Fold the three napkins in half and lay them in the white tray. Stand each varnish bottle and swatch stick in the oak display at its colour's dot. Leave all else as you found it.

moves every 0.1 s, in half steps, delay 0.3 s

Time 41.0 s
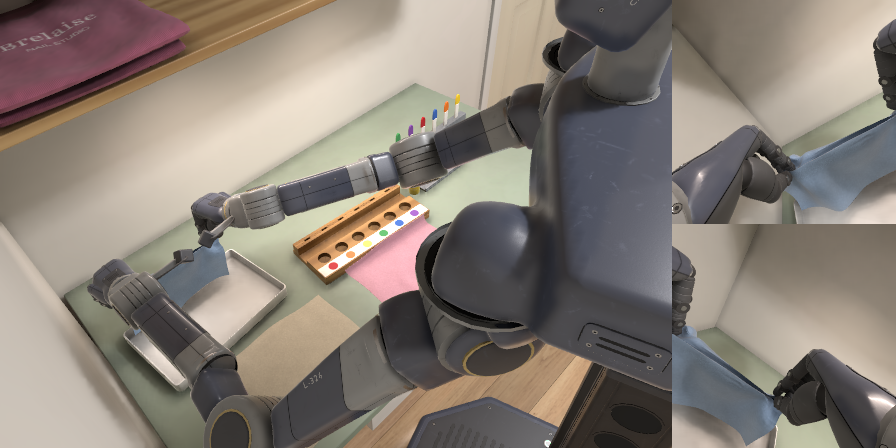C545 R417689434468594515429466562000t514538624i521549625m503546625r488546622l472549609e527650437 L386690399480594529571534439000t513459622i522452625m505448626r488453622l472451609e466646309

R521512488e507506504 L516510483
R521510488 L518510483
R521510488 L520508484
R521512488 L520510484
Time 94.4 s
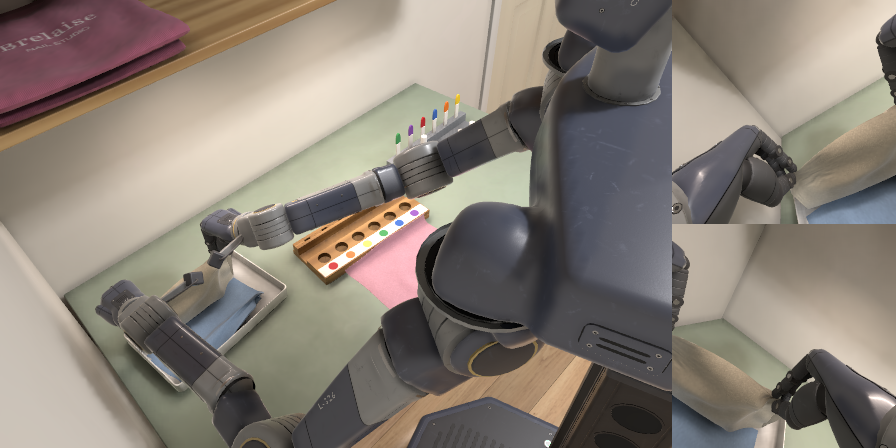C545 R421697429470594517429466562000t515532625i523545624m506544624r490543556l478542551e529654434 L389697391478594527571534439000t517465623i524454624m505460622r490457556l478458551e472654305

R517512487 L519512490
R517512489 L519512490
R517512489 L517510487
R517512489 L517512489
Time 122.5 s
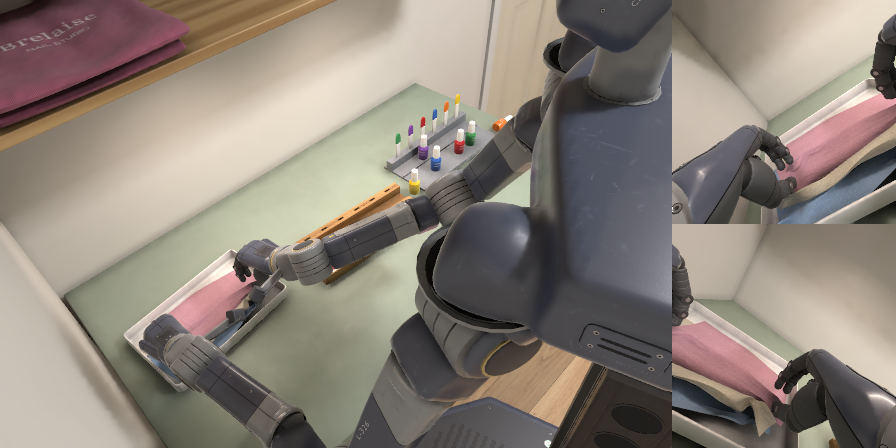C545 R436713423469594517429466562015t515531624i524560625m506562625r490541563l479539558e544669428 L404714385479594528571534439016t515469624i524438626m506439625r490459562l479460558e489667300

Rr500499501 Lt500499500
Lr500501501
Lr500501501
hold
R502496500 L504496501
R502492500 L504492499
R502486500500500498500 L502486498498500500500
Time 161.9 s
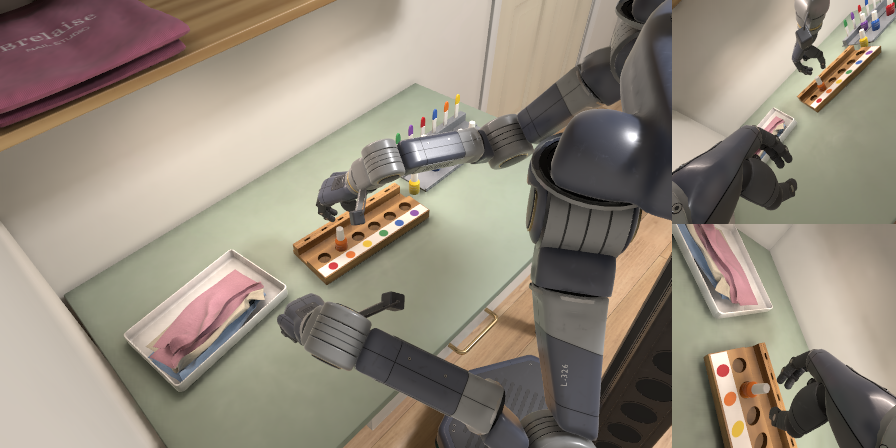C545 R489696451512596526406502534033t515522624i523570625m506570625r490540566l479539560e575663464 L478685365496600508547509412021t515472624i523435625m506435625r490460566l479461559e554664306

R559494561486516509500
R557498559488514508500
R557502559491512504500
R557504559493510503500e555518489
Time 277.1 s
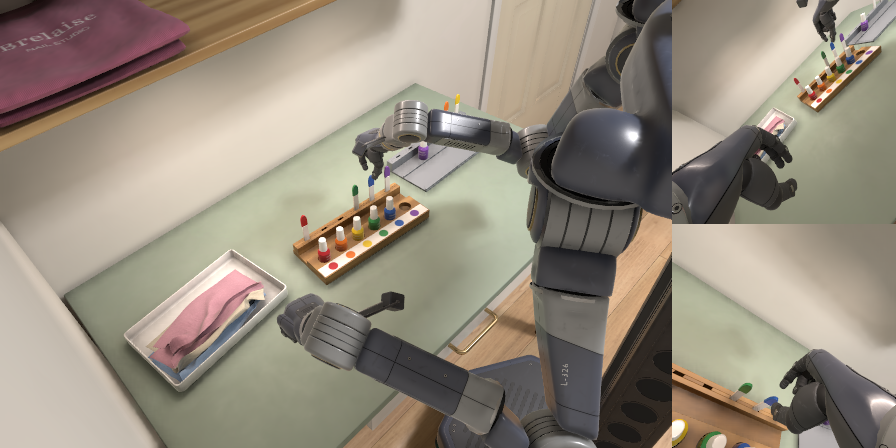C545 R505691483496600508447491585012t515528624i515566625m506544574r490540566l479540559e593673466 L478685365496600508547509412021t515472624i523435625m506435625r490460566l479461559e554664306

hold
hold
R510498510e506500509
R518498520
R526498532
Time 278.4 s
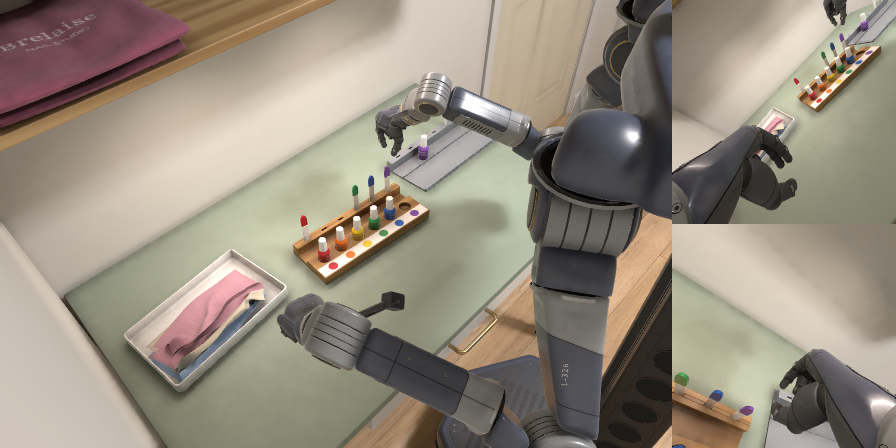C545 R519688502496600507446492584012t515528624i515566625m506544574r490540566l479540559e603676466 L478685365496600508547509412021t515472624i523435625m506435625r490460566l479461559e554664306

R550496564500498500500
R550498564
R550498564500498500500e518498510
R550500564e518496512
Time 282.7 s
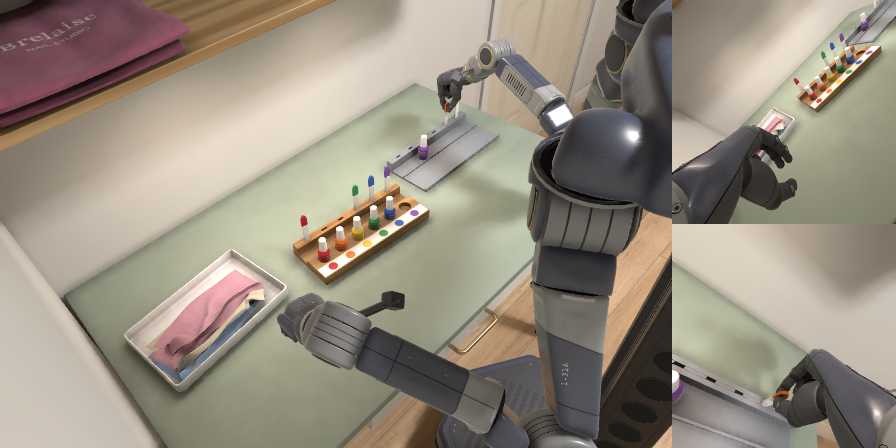C545 R562701560495600507441492580000t515537624i518552625m506544572r490540564l479540558e618675473 L478685366496600507547509412021t515472624i523435625m506435625r490460566l479461559e554664306

Rm500500497r500500497l500500498
R500494498
R502484498m500500497r500501497l500500498
R502474498
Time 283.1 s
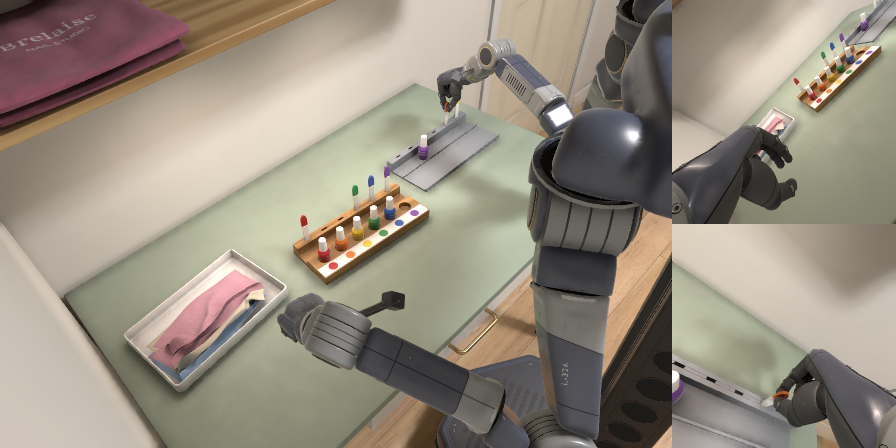C545 R562701560495600507441491580000t515538624i517552625m506544569r490540561l479541555e618675473 L478685365496600507547509412021t515472624i523435625m506435625r490460566l479461559e554664306

R502466498i504480491m500500497l500501498
R497460495
R488456487m500501498r500501499
R473462474
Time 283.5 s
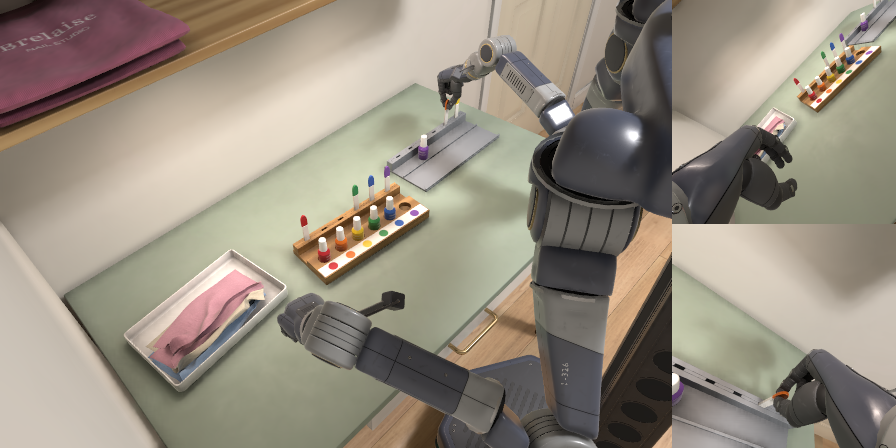C545 R562698560495600507441491580000t515537624i517551625m506544565r490541557l479541552e618674473 L478685365496600507547509412021t515472624i523435625m506435625r490460566l479461559e554664306

R453480459500502500500e493500496
R441494449500504500500r499502499e490504490
R440498446500504500500
R440498446500504502500
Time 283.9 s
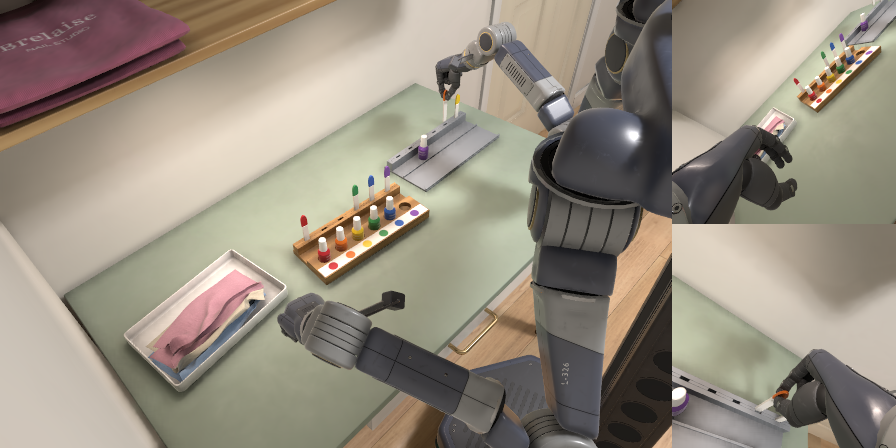C545 R559690557494600507441491580000t515538623i517552625m506545563r490542556l478542551e617673475 L478685366496600507547509412021t515472624i523435625m506435625r490460566l479461559e554664306

R440496446500504502500
R440496446500504500500
R442498447500504500500
R442498445
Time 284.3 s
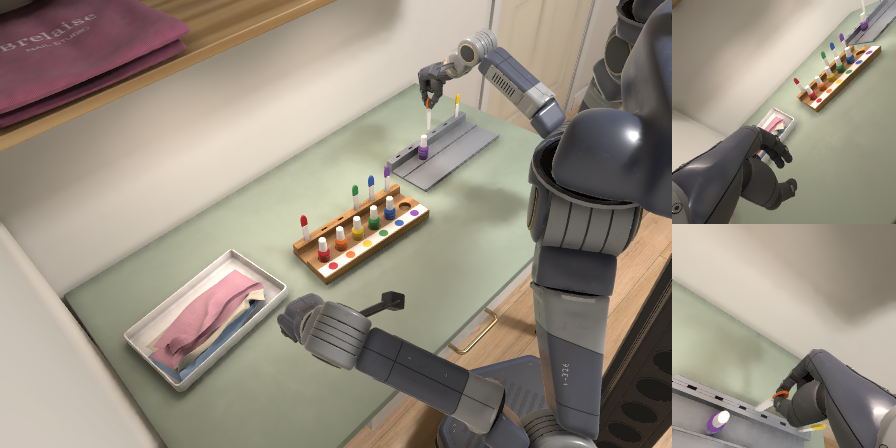C545 R545689546494600507443491582000t515538623i517551625m506545563r490543556l478542551e614675473 L478685365496600507547509412021t515472624i523435625m506435625r490460566l479461559e554664306

R443498443500502500500
R445496443
R449498440
R450498438e479494504
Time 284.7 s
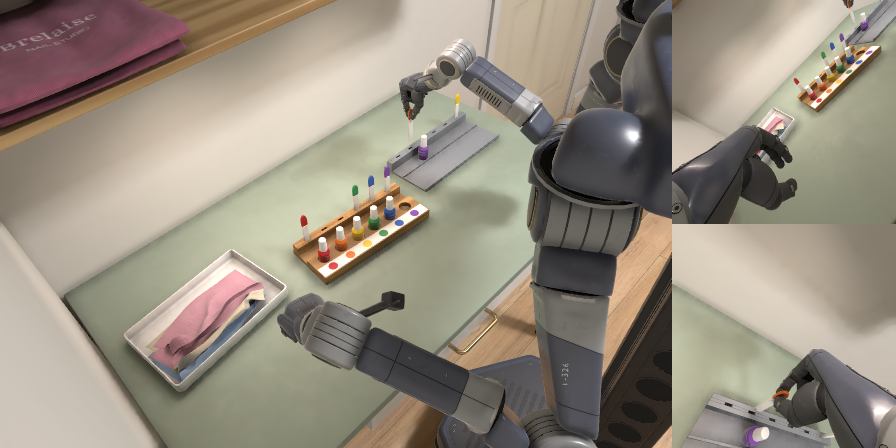C545 R532689534494600507446491584000t515538623i517551625m506545563r490543556l478542551e609675471 L478685365496600507547509412021t515472624i523435625m506435625r490460566l479461559e554664306

R450498438e476492505
R449498440e471492504
R450500438e467492501
R450498438e465490501
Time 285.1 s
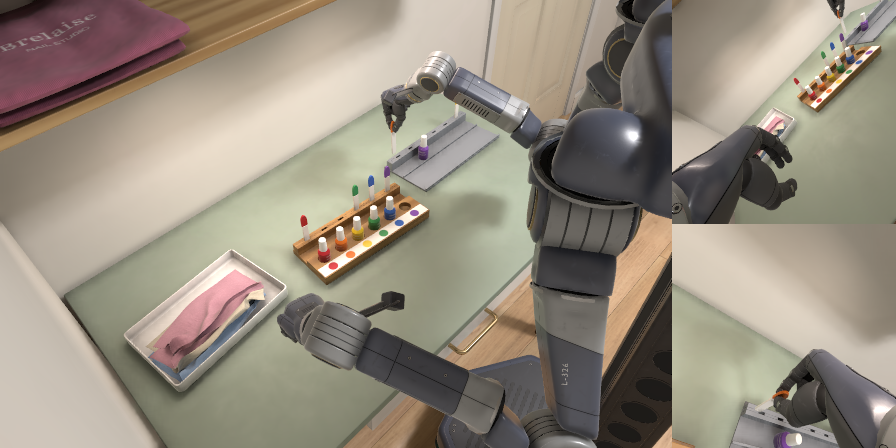C545 R520688521495600507446491584000t515538623i517551625m506545563r490543556l478542551e604674471 L478685365496600507547509412021t515472624i523435625m506435625r490460566l479461559e554664306

R450498438e463486500
R449498440e459484500
R450500438e458484497
R450498438e454482496
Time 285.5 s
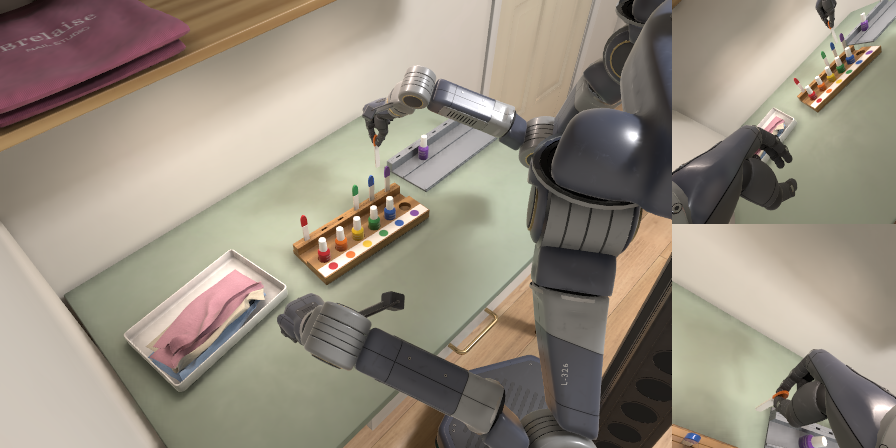C545 R508688507495600507446491584000t515538623i517551625m506545563r490543556l478542551e597672471 L478685365496600507547509412021t515472624i523435625m506435625r490460566l479461559e554664306

R451498441
R451498441
R450498438
R450498438
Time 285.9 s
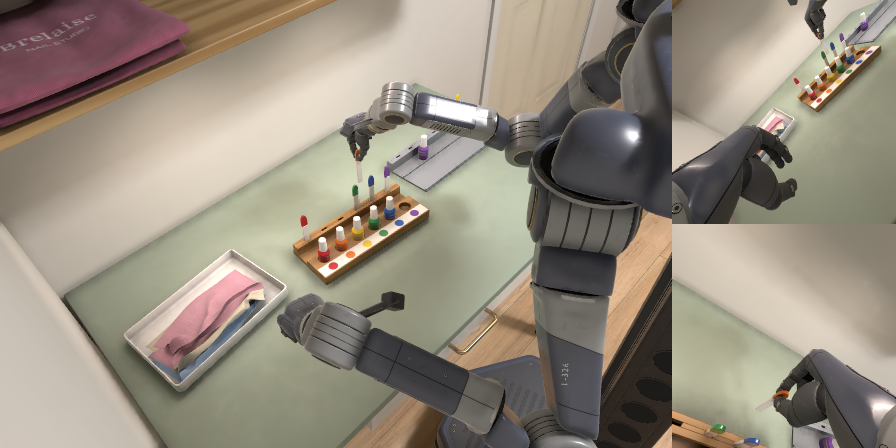C545 R497688493495600507446491584000t515538623i517551625m506545563r490543556l478542551e587668471 L478685365496600507547509412021t515472624i523435625m506435625r490460566l479461559e554664306

R452498439
R455498441
R463498443500500502500
R477498446
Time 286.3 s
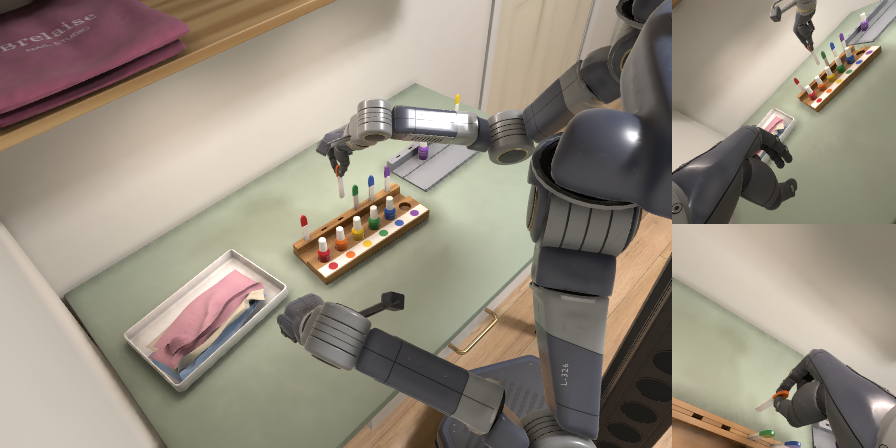C545 R485688479495600508446491584000t515538623i517551625m506545563r490543556l478542551e576663467 L478685365496600507547509412021t515472624i523435625m506435625r490460566l479461559e554664306

R493500454
R502504464
R504508472
R504512482
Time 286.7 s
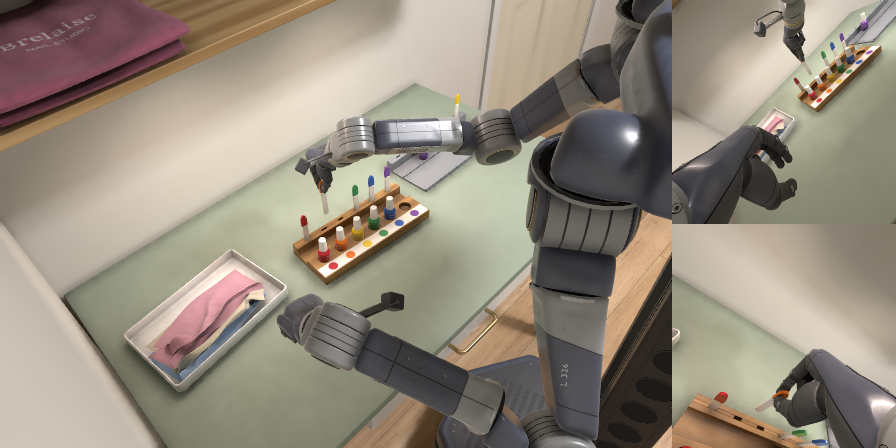C545 R477688468495600508446491584000t515538623i517552625m506545563r490543556l478542551e568658461 L478685365496600507547509412021t515472624i523435625m506435625r490460566l479461559e554664306

R504516493
R502514498
R502510500
hold
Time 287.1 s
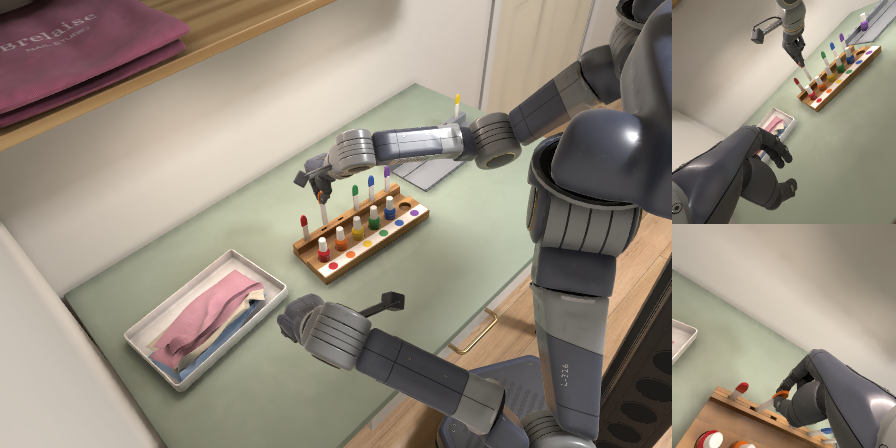C545 R476690460494600508446491584000t515538623i517552625m506545563r490543556l478542551e567659458 L478685365496600508547509412021t515472624i523435625m506435625r490460566l479461559e554664306

R504500501
hold
hold
hold
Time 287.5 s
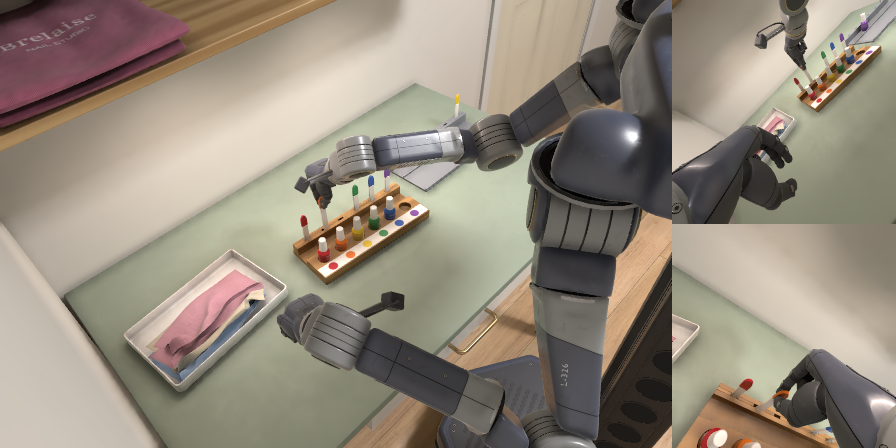C545 R476693459494600507446491584000t515538623i517552625m506545563r490543556l478542551e568659458 L478685365496600508547509412021t515472624i523435625m506435625r490460566l479461559e554664306

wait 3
R503498503
hold
R504500501t505519493
hold
hold
R502498500
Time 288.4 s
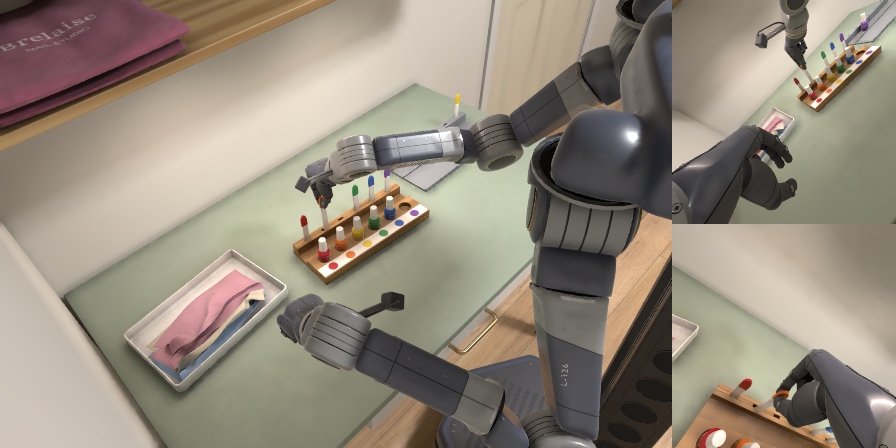C545 R477693460494600507446491584000t515538623i517552625m506545563r490543556l478542551e568659458 L478685365496600508547509412021t515472624i523435625m506435625r490460566l479461559e554664306

R502498502502502502500
hold
R502498502502500502500
R500498502502500502500
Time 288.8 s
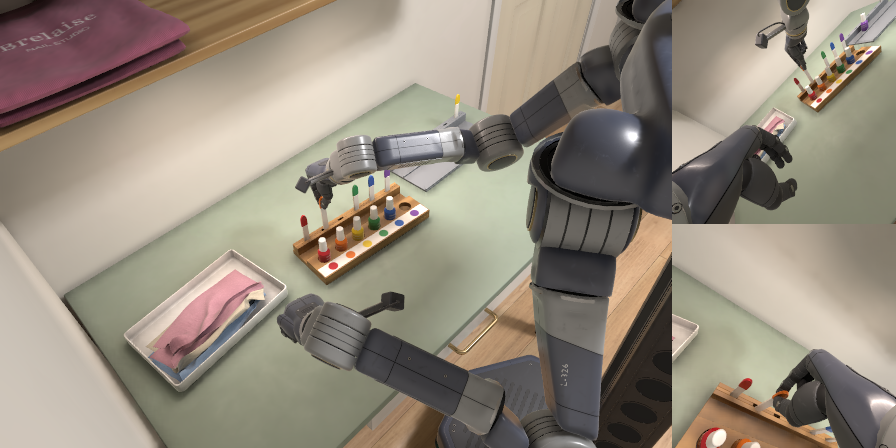C545 R477693460494600507446491584000t515537624i517551625m506545563r490543556l478542551e568660458 L478685365496600508547509412021t515472624i523435625m506435625r490460566l479461559e554664306

R499500504
R499502504502500500500
hold
R502500500
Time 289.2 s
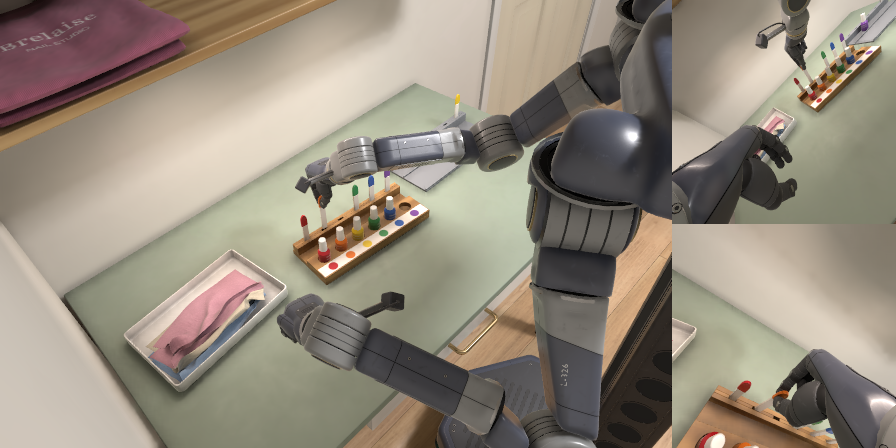C545 R476693460492599509447489584000t515537624i517551625m506545563r490543556l478542551e568660458 L478685365496600508547509412021t515472624i523435625m506435625r490460566l479461559e554664306

hold
hold
hold
R502498498
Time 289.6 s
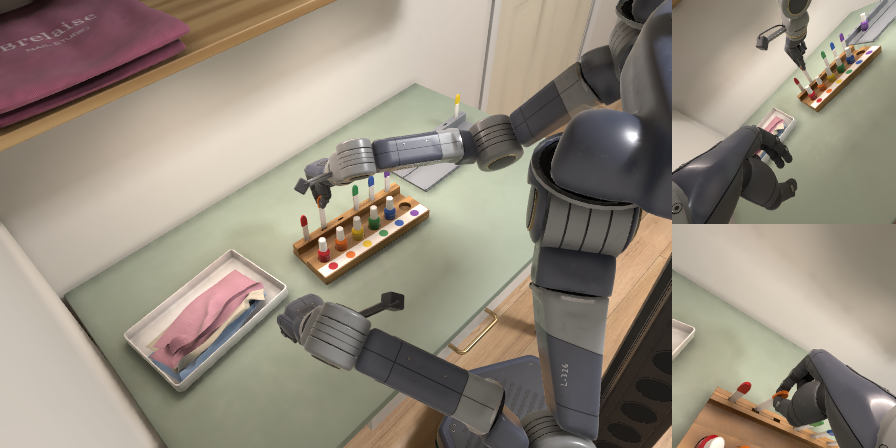C545 R476693461492599510447488584000t515537624i517551625m506545563r490543556l478542551e568659458 L478685365496600508547509412021t515472624i523435625m506435625r490460566l479461559e554664306

Rt504520492i504481491
R500500498
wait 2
R504498501
hold
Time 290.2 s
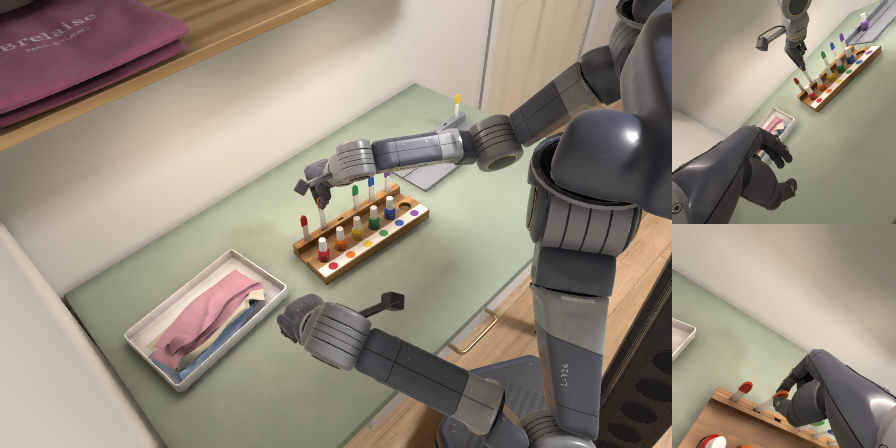C545 R475693460492599510447488584000t515537624i517551625m506545563r490543556l478542551e568659458 L478685365496600508547509412021t515472624i523435625m506435625r490460566l479461559e554664306

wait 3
R502500498
hold
R504500501
R504502501
R502504500
R502504500
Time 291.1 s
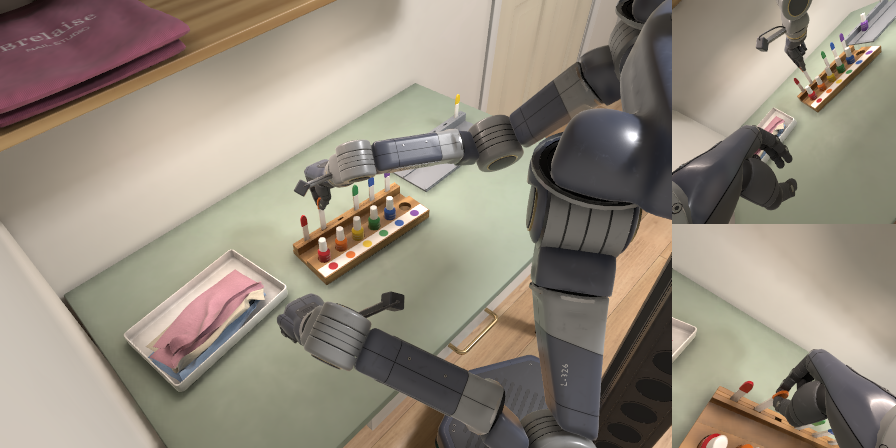C545 R476694460492599510447488584000t515537624i517551625m506545563r490543556l478542551e568659458 L478685365496600508547509412021t515472624i523435625m506435625r490460566l479461559e554664306

R504504501
hold
hold
hold
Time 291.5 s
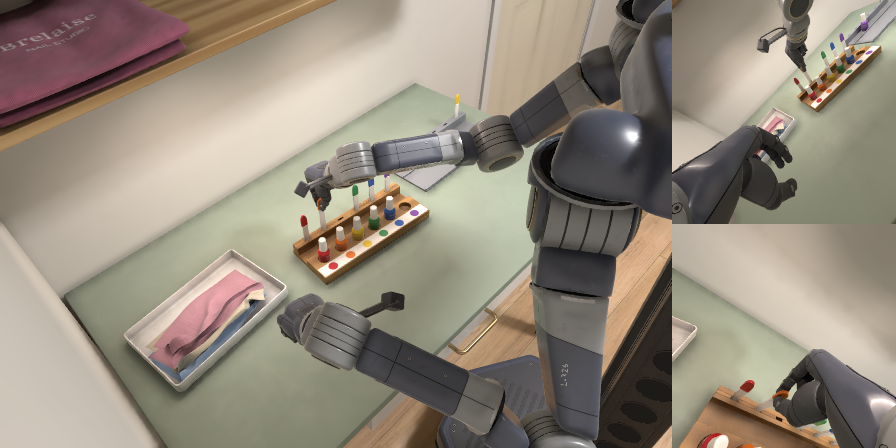C545 R475695460492599510447488584000t515537624i517551625m506545563r490543556l478542551e568660458 L478685365496600508547509412021t515472624i523435625m506435625r490460566l479461559e554664306

R502502500e497496505
R502504500
R502506500
R502508500
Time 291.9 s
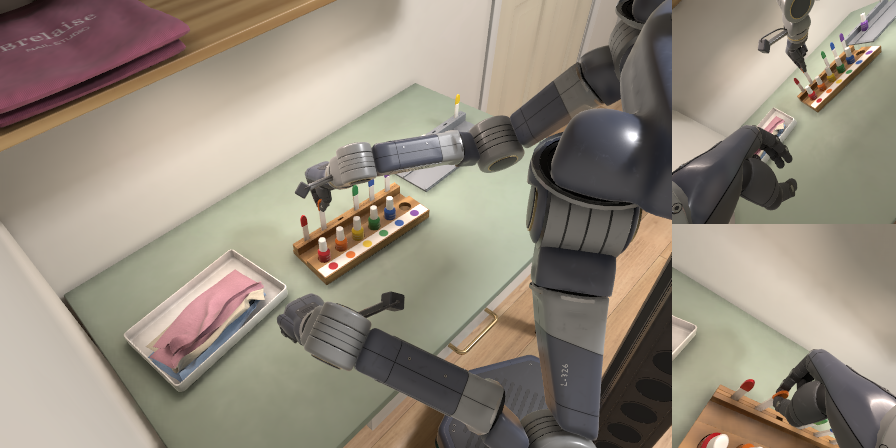C545 R476695460492599510447488584000t515537624i517551625m506545563r490543556l478542551e568660458 L478685365496600508547509412021t515472624i523435625m506435625r490460566l479461559e554664306

R504510501
R504512499
R502512500
R502508500
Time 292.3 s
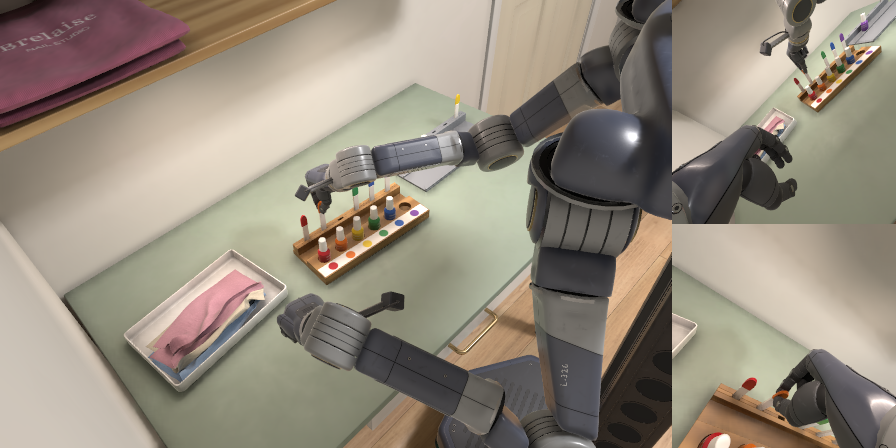C545 R476697460493599510447488584000t515537624i517551625m506545563r490543556l478542551e568660458 L478685365496600508547509412021t515472624i523435625m506435625r490460566l479461559e554664306

R502506500
R502504500
hold
R504500501
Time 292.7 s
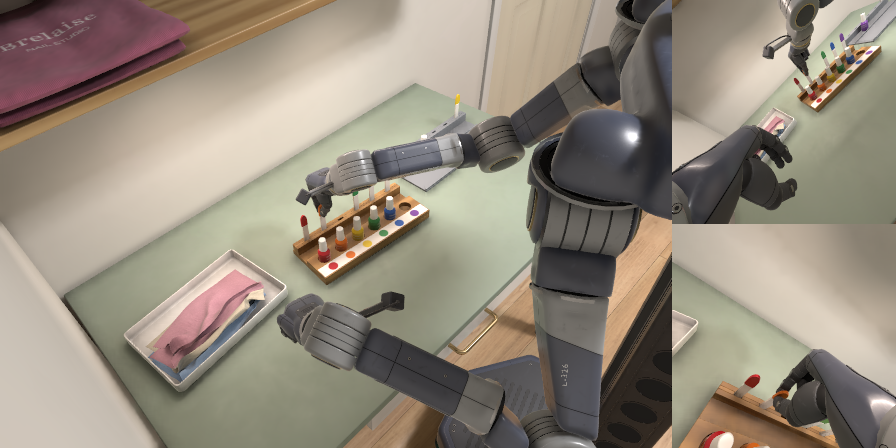C545 R476699460492599510447488584000t515537624i517551625m506545563r490543556l478542551e569660458 L478685365496600508547509412021t515472624i523435625m506435625r490460566l479461559e554664306

hold
hold
Rt503515495i503485494
Rt501505498i501495498
Rt500499500i499501500
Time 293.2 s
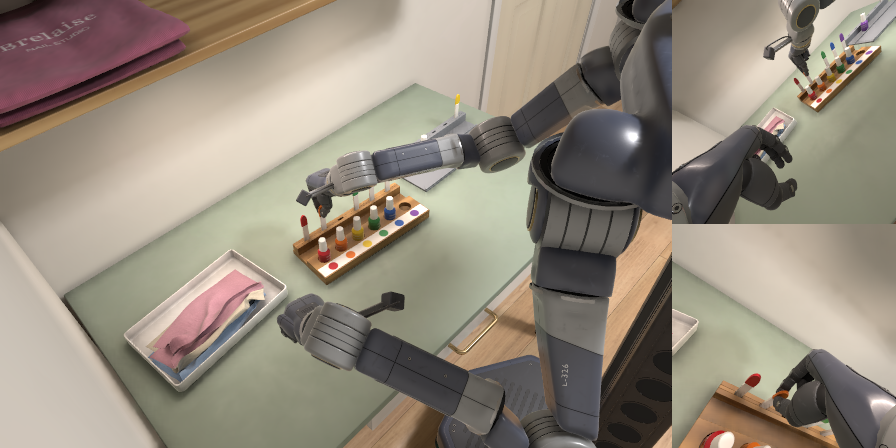C545 R476700460492599510447488584000t515538624i517551625m506545563r490543556l478542551e569660458 L478685365496600508547509412021t515472624i523435625m506435625r490460566l479461559e554664306

Rt499497500i497501499
Rt500497500i499502499
Rt500496500i499504500
Rt500490500i498513500m500499505r500498504l500499504
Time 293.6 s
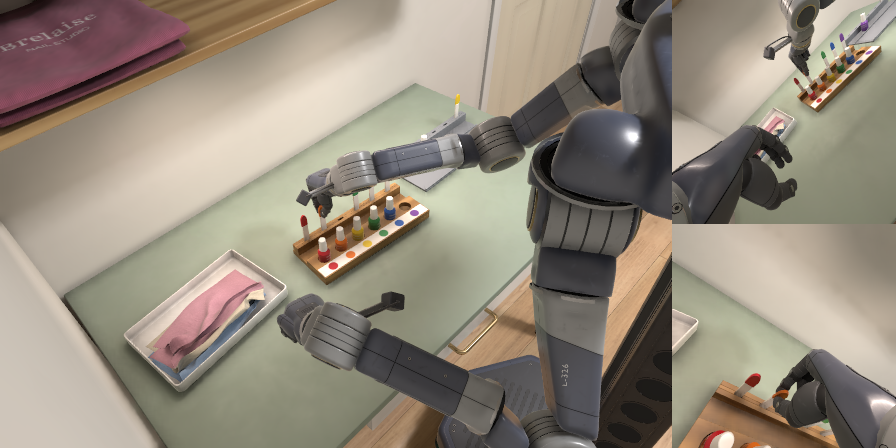C545 R476700460492599510447488584000t515536624i517553626m506545563r490543556l478542551e569660458 L478685365496600508547509412021t515472624i523435625m506435625r490460566l479461559e554664306

Rt500493500i499511500m500499504l500499503
Rt500497500m500499507r500498506l501498506
Rm500500504l501499504
Rt500501501m500501504r500500504l500500503
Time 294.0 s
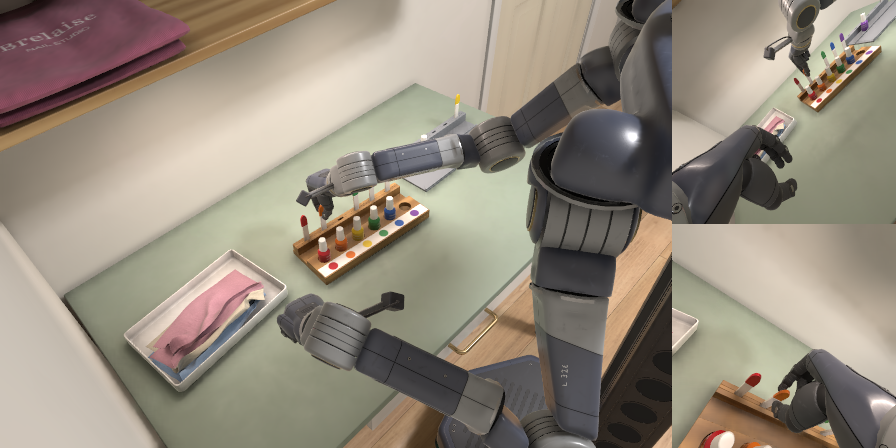C545 R476700460493599510447488584009t515529624i515561625m506544565r490542558l478541553e569660458 L478685365496600508547509412021t515472624i523435625m506435625r490460566l479461559e554664306

R502494500m500500502r500500502l500500502
R502490500m500500502r500500502
R502484500m500500502r500500502
R504480501m500500502l501500501
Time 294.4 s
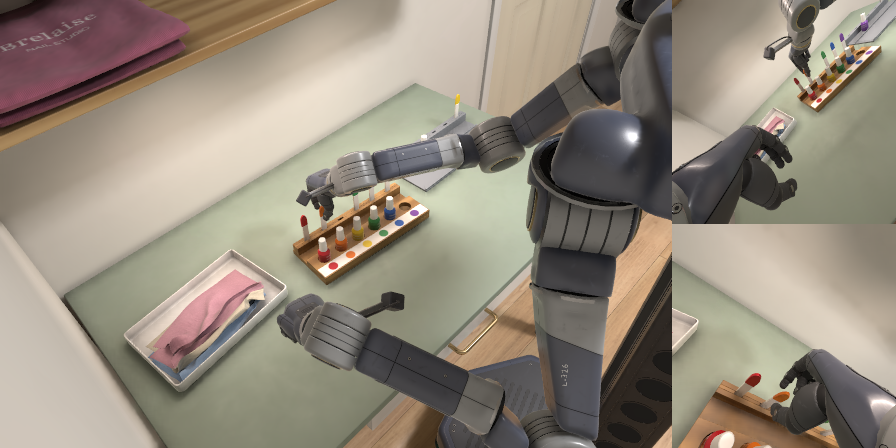C545 R476700460492599510447488584013t515528624i515566625m507544570r490541563l478540558e569660458 L478685365496600508547509412021t515472624i523435625m506435625r490460566l479461559e554664306

R504474501
R502470500m500500501
R502472500
R502478500
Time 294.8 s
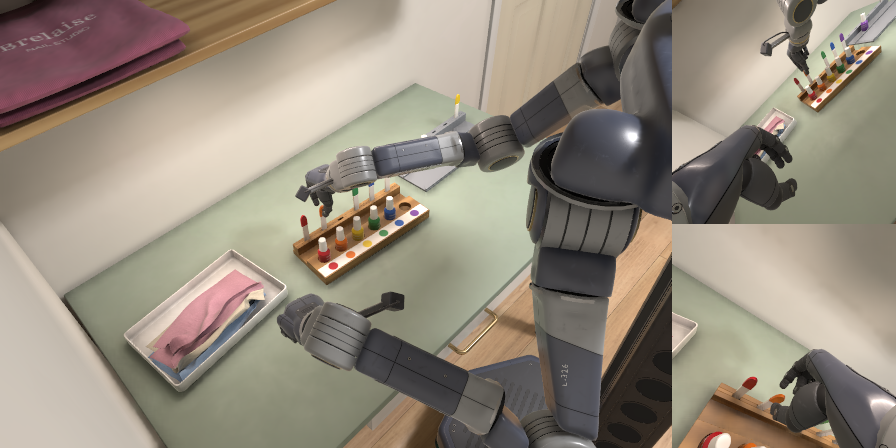C545 R476696460492599510447488584012t515528625i515566625m507544573r490541566l479539559e568660458 L478685365496600508547509412021t515472624i523435625m506435625r490460566l479461559e554664306

R502482500
R504488501
R504494501
hold
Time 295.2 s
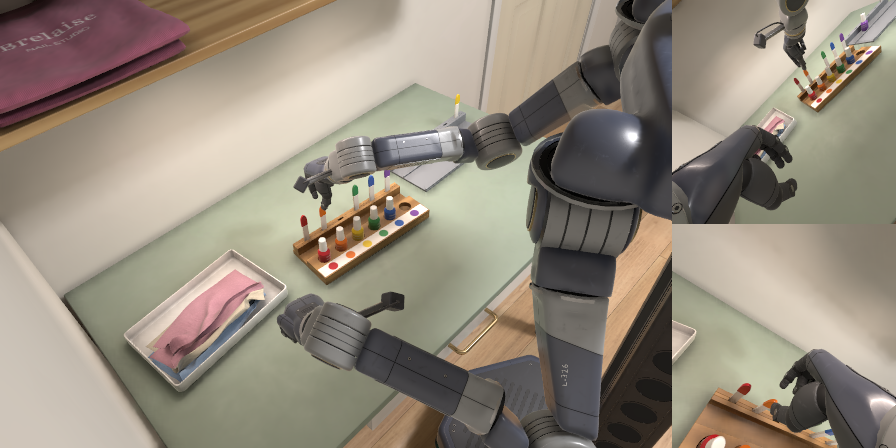C545 R476691460492599510447488584012t515528625i515566625m507544574r490541566l479539560e567659458 L478685365496600508547509412021t515472624i523435625m506435625r490460566l479461559e554664306

hold
R510498508
R519498518
R530498531
R538496541
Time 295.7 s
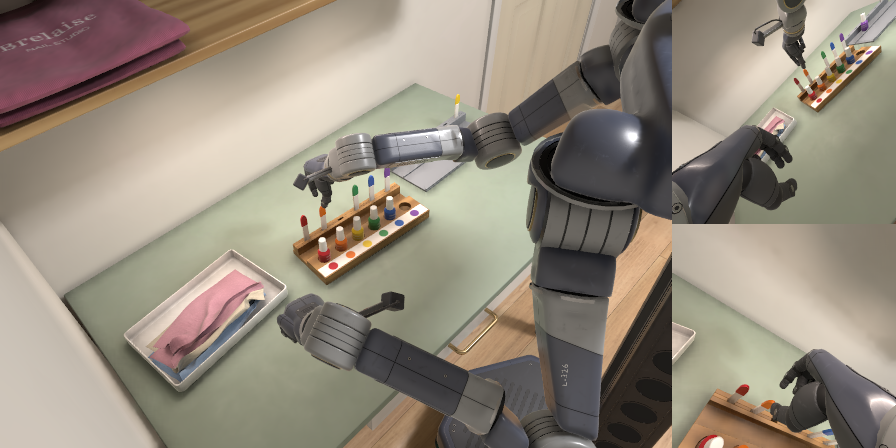C545 R476690460492599510447488584012t515528625i515566625m507544574r490541566l479539560e567659459 L478685365496600508547509412021t515472624i523435625m506435625r490460566l479461559e554664306

R548496551
R555496559500498500500
R557496561e553524528
R557496561
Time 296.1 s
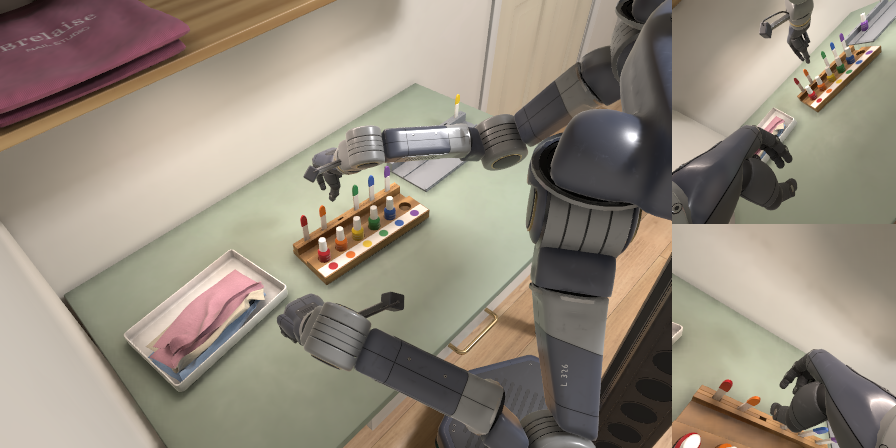C545 R480690465492599510447488584012t515528625i515566625m507544574r490541566l479539560e573662462 L478685365496600508547509412021t515472624i523435625m506435625r490460566l479461559e554664306

R557496561500498498500
R557496561
R557496561
R557496561
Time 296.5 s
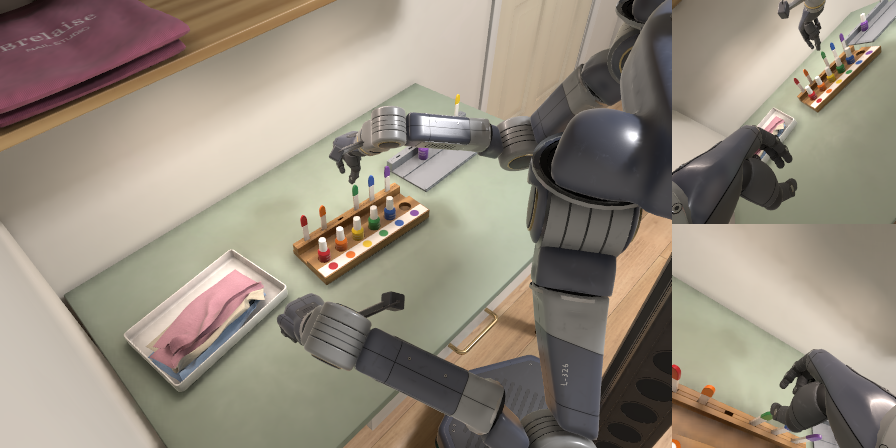C545 R493689480492599509446488584012t515528625i515566625m507544574r490541566l479539560e585668467 L478685365496600508547509412021t515472624i523435625m506435625r490460566l479461559e554664306

R557496561500498500500
R557496561
R557496561
R555496561
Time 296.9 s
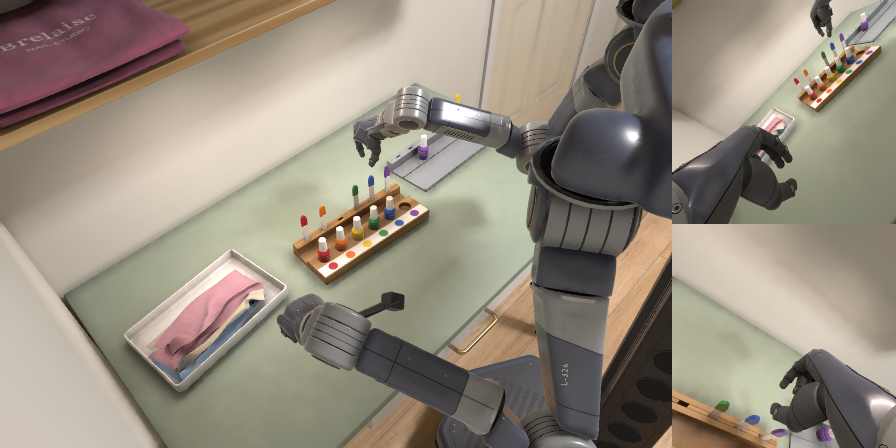C545 R505688493493599509446488583012t515528625i515566625m507544574r490541566l479539560e596673468 L478685365496600508547509412021t515472624i523435625m506435625r490460566l479461559e554664306

R557496561498498500500
R557496561e530504502
R557498561
R557500561500498498500
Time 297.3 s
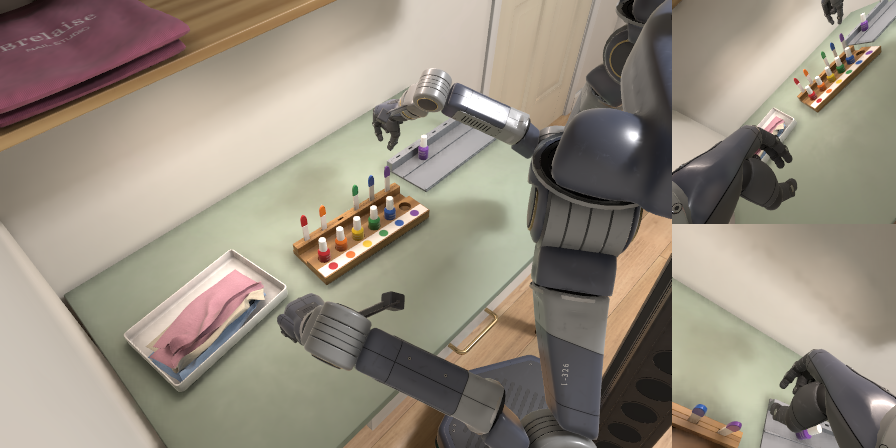C545 R517687507492599509445488582012t515528625i515566625m507544574r490541566l479539560e604676466 L478685365496600508547509412021t515472624i523435625m506435625r490460566l479461559e554664306

R557500561
R555500561
R555502559
R557500561500498500500
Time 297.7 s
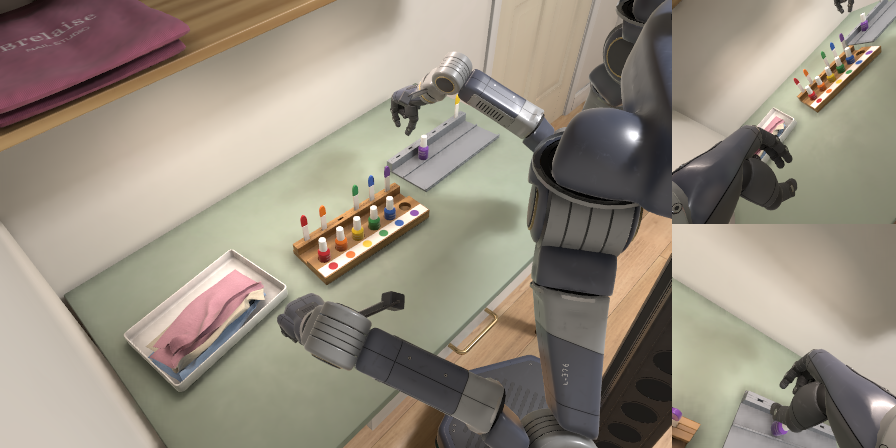C545 R529687521493599508443490582012t515528625i515566625m507544574r490541566l479539560e610677466 L478685365496600507547509412021t515472624i523435625m506435625r490460566l479461559e554664306

R557500561
R557502561
R557502561
R557500561500498500500e515492524
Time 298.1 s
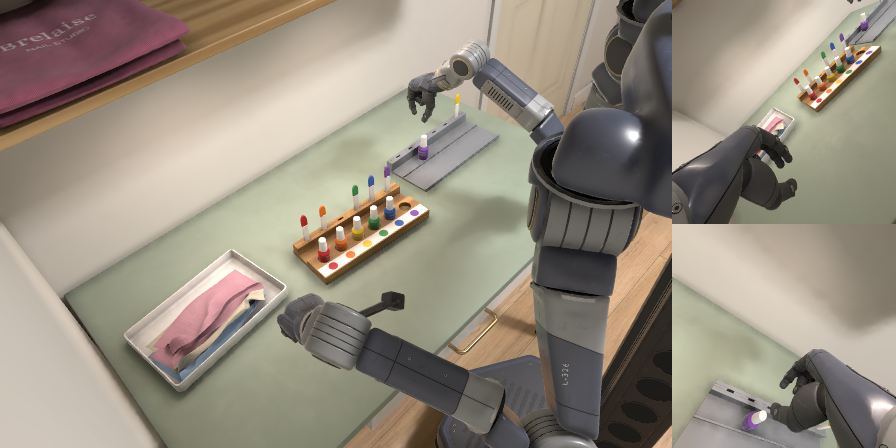C545 R541688534493599508442490581012t515528625i515566625m507544574r490541566l479539560e613677467 L478685365496600508547509412021t515472624i523435625m506435625r490460566l479461559e554664306

R557500559e517490528
R557500559
R555500559
R555502559500498498500
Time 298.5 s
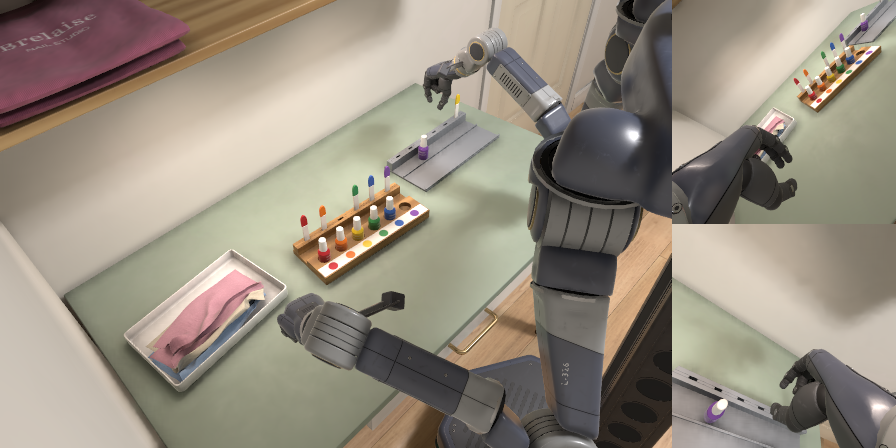C545 R553688548493600508441490580012t515528625i515566625m507544574r490541566l479539560e616675471 L478685365496600508547509412021t515472624i523435625m506435625r490460566l479461559e554664306

R553512556
R546524551
R528538531
R512548511
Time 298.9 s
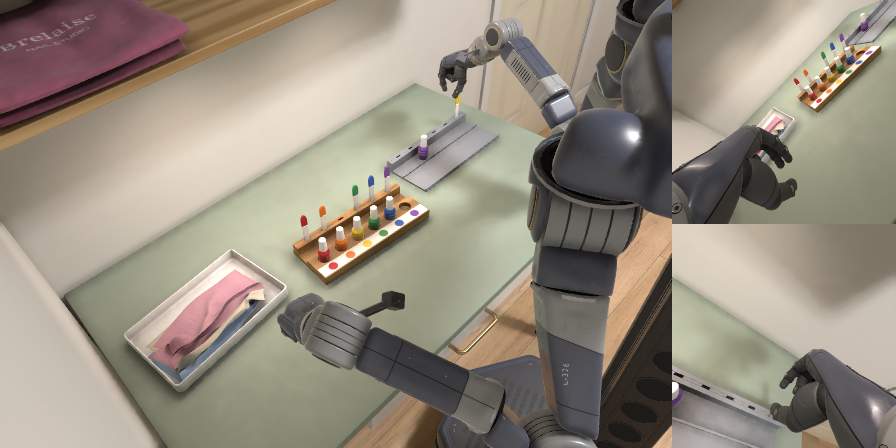C545 R565689561494600507440491580012t515528625i515566625m507544574r490541566l479539560e619673477 L478685365496600507547509412021t515472624i523435625m506435625r490460566l479461559e554664306

R502542498
R501528496
R500514498
hold
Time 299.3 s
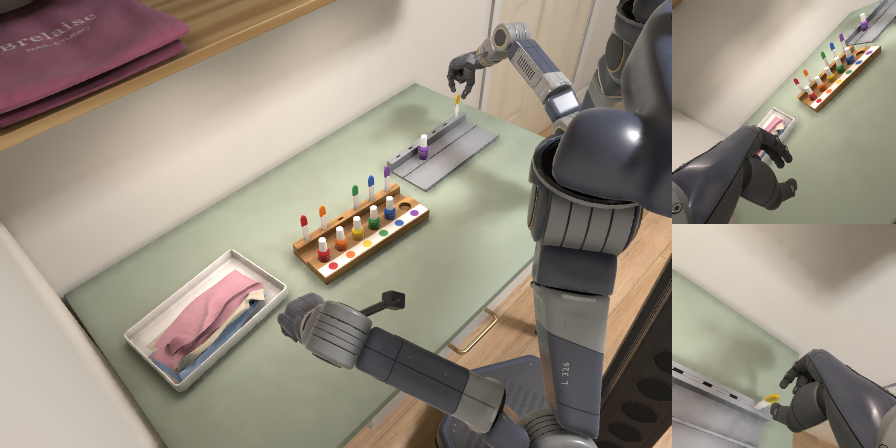C545 R571697569494600507440491580012t515528625i515566625m507544574r490541566l479539560e620672478 L478685366496600507547509412021t515472624i523435625m506435625r490460566l479461559e554664306

hold
hold
hold
hold
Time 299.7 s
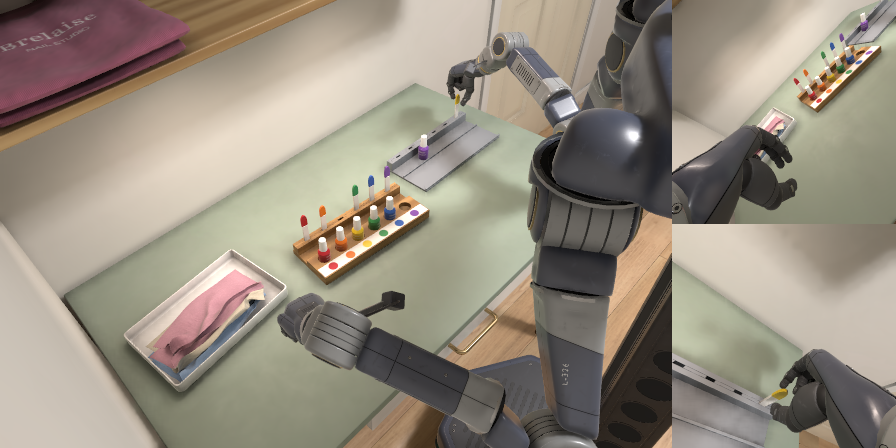C545 R571701569494600507440491580012t515528625i515566625m507544574r490541566l479539560e620673477 L478685365496600507547509412021t515472624i523435625m506435625r490460566l479461559e554664306

R500498498
R498498498
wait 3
Rt500506500i500497501
hold
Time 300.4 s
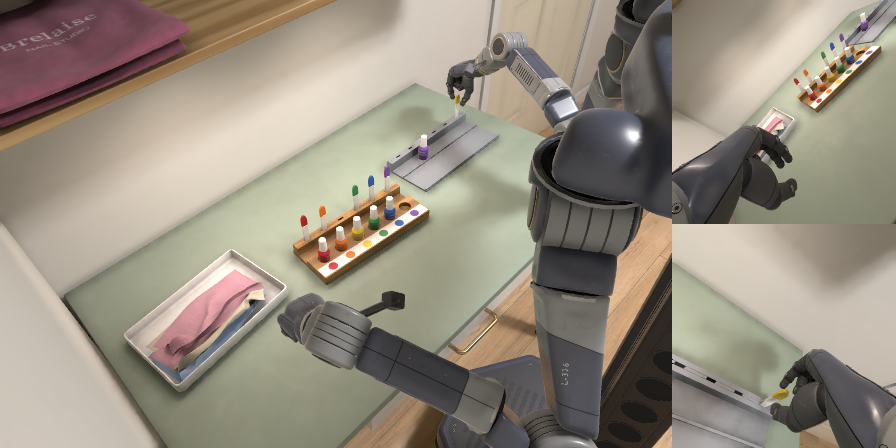C545 R571701569494600507440491580012t515528625i515566625m507544574r490541566l479539560e620673477 L478685365496600507547509412021t515472624i523435625m506435625r490460566l479461559e554664306

Rt500506500i500495500
Rt500506500i501493500
Rt500505500i501493500
Rt500506500i501494500
Rt500506499i501493499
